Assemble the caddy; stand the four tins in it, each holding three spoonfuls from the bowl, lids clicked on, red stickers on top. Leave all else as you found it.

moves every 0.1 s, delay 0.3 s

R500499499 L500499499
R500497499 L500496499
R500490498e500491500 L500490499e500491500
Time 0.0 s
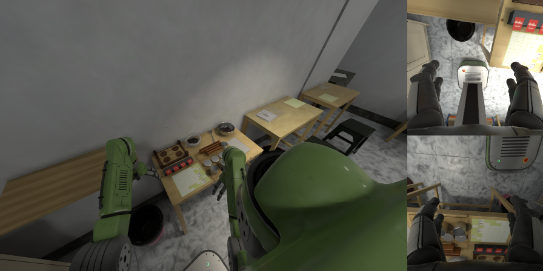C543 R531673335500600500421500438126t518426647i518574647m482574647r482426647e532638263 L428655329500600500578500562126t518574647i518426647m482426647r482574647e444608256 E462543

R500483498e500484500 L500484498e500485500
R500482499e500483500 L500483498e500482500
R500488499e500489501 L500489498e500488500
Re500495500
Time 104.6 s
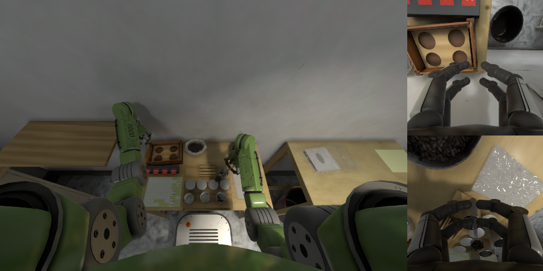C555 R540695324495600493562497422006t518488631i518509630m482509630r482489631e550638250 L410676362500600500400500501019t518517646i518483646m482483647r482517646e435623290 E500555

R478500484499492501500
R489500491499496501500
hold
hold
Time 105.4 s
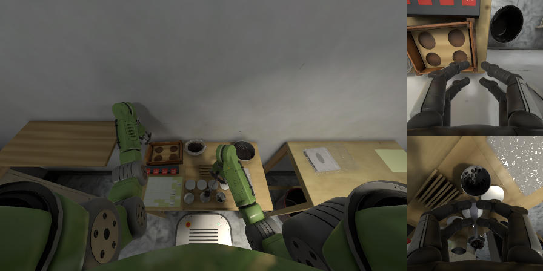C555 R523695312497600492577497436006t518488631i518509630m482509630r482489631e550639244 L410676362500600500400500501019t518517646i518483646m482483647r482517646e435623290 E500555

R496484494517500487500
R495482492520501485500
R494480489521500484500
R493479488521500484500
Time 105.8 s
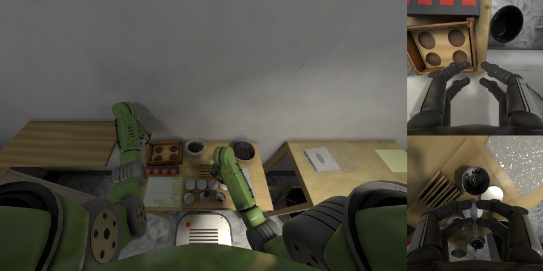C555 R523693312504600500577497436006t518488631i518509630m482509630r482489631e552638241 L410676362500600500400500501019t518517646i518483646m482483647r482517646e435623289 E500555

R491479487521500484500
R489480485521500483500
R487481483521500483500
R486483482520500484500
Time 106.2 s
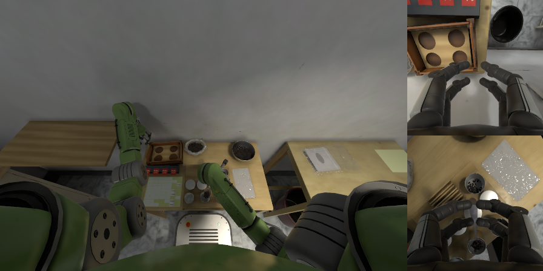C555 R521683309528590533576500435006t518488631i518509630m482509630r482490631e560637237 L410676362500600500400500501019t518517646i518483646m482483647r482517646e435623290 E500555

R487487483517500486500
R490490486513501489500i500501500
R498485494506501495500r500501499
R506479505499501500500
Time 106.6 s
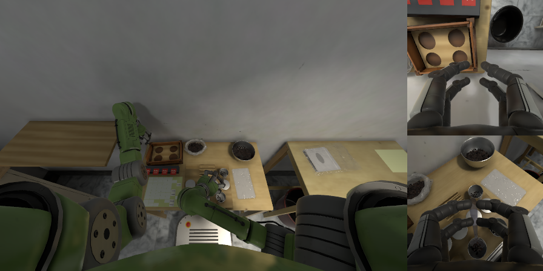C555 R516675303545570555576502436006t518488631i518509630m482509630r482490631e559636240 L410676362500600500400500501019t518517646i518483646m482483647r482517646e435623290 E500555

R520479517496505503500i500499500
R533483527497509502500r500502499
R546490536499514501500
R555496542500518500500
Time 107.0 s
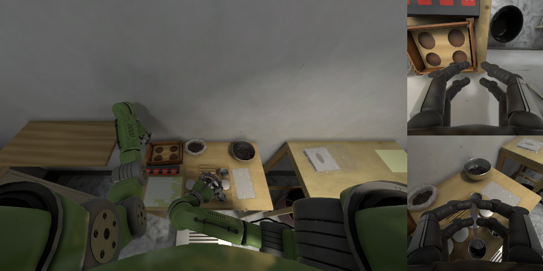C555 R515668301551560562576502435006t518488631i518510630m482509630r482490631e557633242 L410676362500600500400500501019t518517646i518483646m482483647r482517646e436623290 E500555

R558498544501520499500
R558499545501520498500
R558500545501520499500
R557499545501520499500
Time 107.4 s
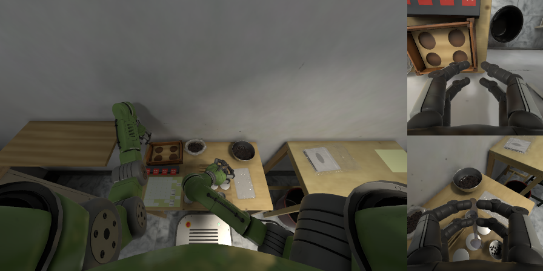C555 R536664318562563547559501419006t518488631i518510630m482509630r482490631e554634240 L410676362500600500400500501019t518517646i518483646m482483647r482517646e435623290 E500555

R557499544501520499500
R556499544501520499500
R555499544501519499500
R552500543501519499500
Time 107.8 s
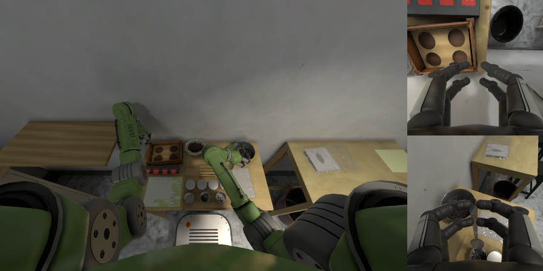C555 R558663335573562529536501407006t518488631i518510630m482509630r482490631e548635249 L410676362500600500400500501019t518517646i518483646m482483647r482517646e435623290 E500555

R545507537501516500500
R536516530501512501500
R523530519501507503500
R511540510502502504500
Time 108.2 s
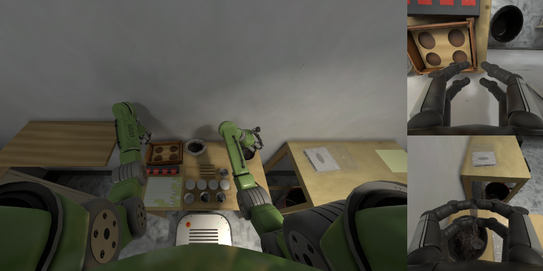C555 R581664353579561506507500400006t518488631i518510630m482509630r482490631e545632273 L410676362500600500400500501019t518517646i518483646m482483647r482517646e435623289 E500555

R504539504502500504500
R502531502501499506500
R500527502501499513500
R499526501501499521500
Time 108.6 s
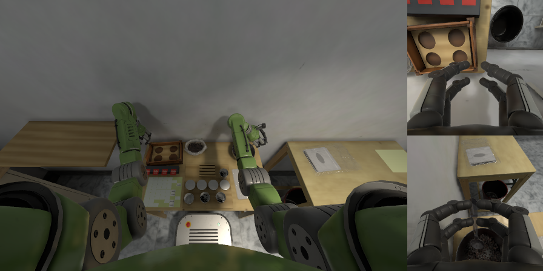C555 R591677362577563496494501400006t518488631i518510630m482509630r482490631e548630287 L410676361500600500400500501019t518517646i518483646m482483647r482517646e435623289 E500555

R495523498501499523500
R491519495501500522500
R490513493500500520500
R492508494500500518500t500501499
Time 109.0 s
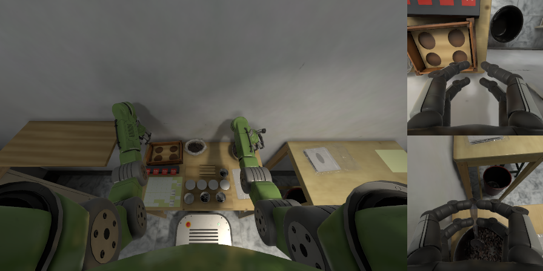C555 R591689363562578497495501400006t518488631i518509630m482509630r482490631e552631287 L410676362500600500400500501019t518517646i518483646m482483647r482517646e435623289 E500555

R494505494500500518500r500501499
R497504495501500519500
R500502496501500519500i500501500
R502500496500500519500
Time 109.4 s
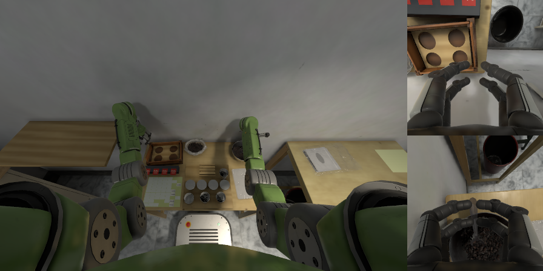C555 R586695361541591497495499400006t518488631i518509630m482509630r482490631e554631286 L410676362500600500400500501019t518517646i518483646m482483647r482517646e435623289 E500555

R504498496500500520500
R505497497500500520500i500499500r500502499
R506493498500500517500t500502499r500503498
R504489498500499513500i500498499m500498499
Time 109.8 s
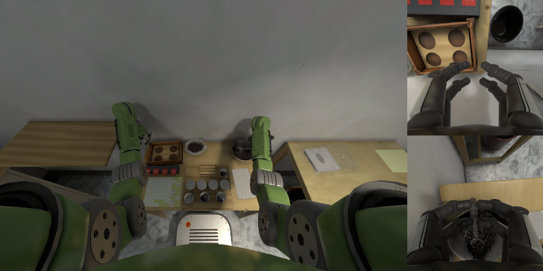C555 R585696359515599498495498400006t518488631i518510630m482509630r482489631e560631285 L410676362500600500400500501019t518517646i518483646m482483647r482517646e435623289 E500555

R495491496500496507500
R486497492500493502500
R475500488500489500500i500498500m500499500
R468500486501485500500
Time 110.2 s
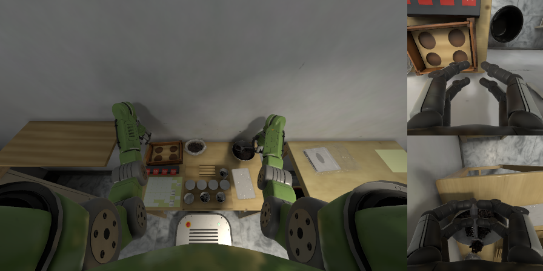C555 R586694359490599497496497400006t518488631i518510630m482509630r482490631e566628287 L409676362500600500400500501019t518517646i518483646m482483647r482517646e435623289 E500555

R463501484500482499500
R461501483500482499500i500499500
R460500483500482500500t500501499r500502499
R459501483500482501500
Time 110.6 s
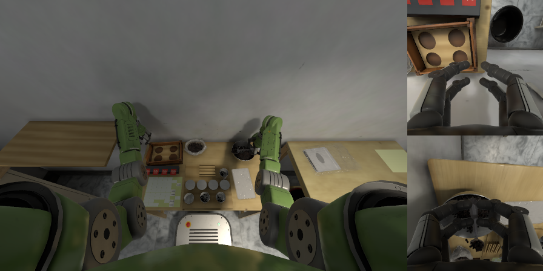C555 R575693354489599496515498401006t518488631i518510630m482509630r482490631e560631281 L410676362500600500400500501019t518517646i518483646m482483647r482517646e435623289 E500555

R457501483500482500500
R456500482500482500500
R455500481500482500500m500499500
R454501480500482500500m500500499
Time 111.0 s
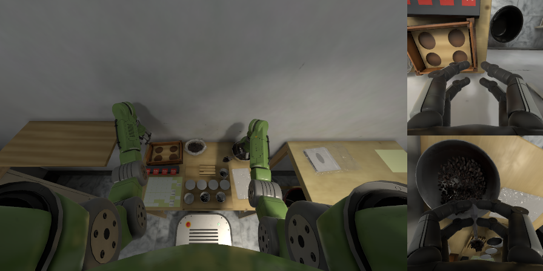C555 R557694347492599494541498409006t518488631i518510630m482509630r482489631e553634273 L410676362500600500400500501019t518517646i518483646m482483647r482517646e435623289 E500555

R452501479500482501500m500501500
R451500478500482501500i500500501m500501500
R451500477500482500500m500499500r500501499
R450501476500482500500m500499500
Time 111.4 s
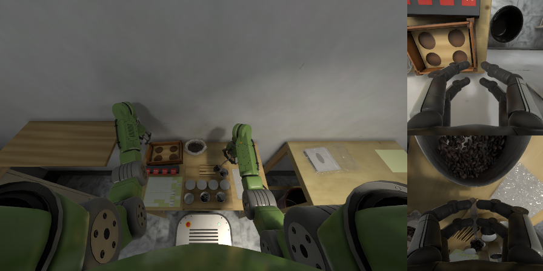C555 R538694339495600492564497423006t518488631i518510630m482509630r482490631e548635266 L410676362500600500400500501019t518517646i518483646m482483647r482517646e435623289 E500555

R449501475500482501500
R448500475500482501500
R449500474500483501500
R453500475500484500500
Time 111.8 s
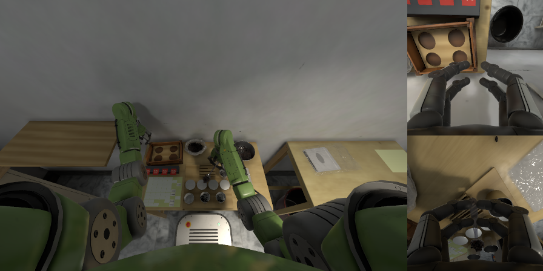C555 R519695331497600492580497440006t518488631i518510630m482509630r482490631e545636262 L410676362500600500400500501019t518517646i518483646m482483647r482517646e435623290 E500555

R463500479500488500500
R474500485499492501500
R488500492499496501500
hold
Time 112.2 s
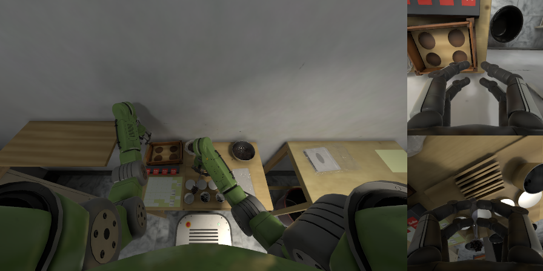C555 R498695320500600492593497463006t518488631i518510630m482509630r482489631e540636260 L410676362500600500400500501019t518517646i518483646m482483647r482517646e436623290 E500555

R501499500500500501500
hold
hold
R500494498507500498500
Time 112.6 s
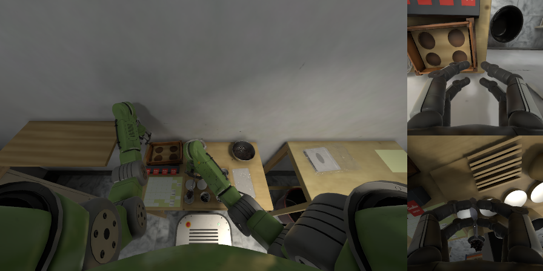C555 R491695316501600491595496470006t518488631i518510630m482509630r482489631e538635261 L410676362500600500400500501019t518517646i518483646m482483647r482517646e436623290 E500555

R500488496515500496500
R500484493521501495500
R499481491525501494500
R498479488526500493500
